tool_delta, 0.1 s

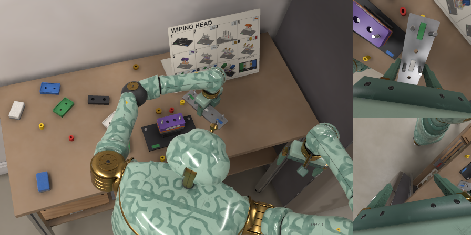R 509 1198 528, 0 100 0, -95 0 30, 110. L 246 1391 854, 1 100 1, 70 -2 71, 58. Base. Camera 1506, 8 86 50, 100 -9 0

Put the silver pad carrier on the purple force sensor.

R500500500500500500500 L513474492501500470490 B500500500
